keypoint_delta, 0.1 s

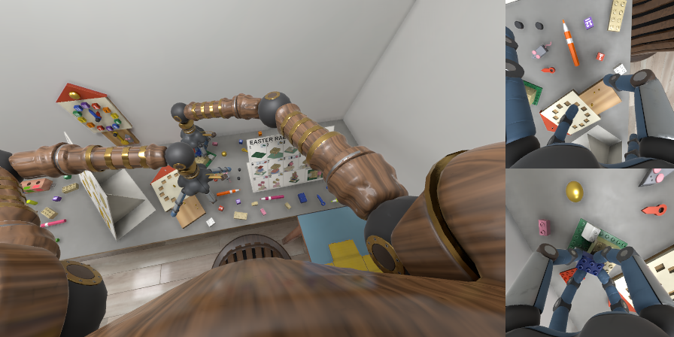R -299 788 558, 0 100 0, -72 1 -69, 43, tips 0 -31 178, 24 0 176, 1 31 178, -23 1 176. L -213 699 279, 0 100 0, 70 0 -71, 77, tips 0 48 179, 146 0 158, 0 -48 178, -146 0 157. Base. Camera 857, 0 87 49, 100 0 0

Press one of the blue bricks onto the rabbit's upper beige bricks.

R500513500492500489513500509t500529484i469500479m499459474r532499477 L499500501504500497498500503t500500500i500500500m500500500r499500499 B500500500
